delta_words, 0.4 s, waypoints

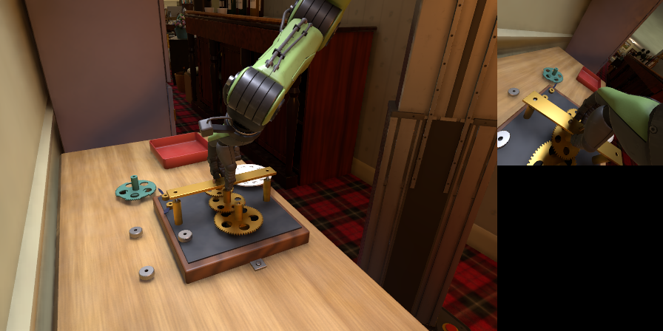R -46 320 583, 1 100 4, -44 -3 90, 23, tips 15 27 124, 24 65 125, 7 65 125, -10 43 56. Base. Camera 430, 0 44 90, 100 -1 0

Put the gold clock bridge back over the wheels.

R down 4 near 1 tipright 1 close 15t502520494i498490497m499488495r500499500 B500500500
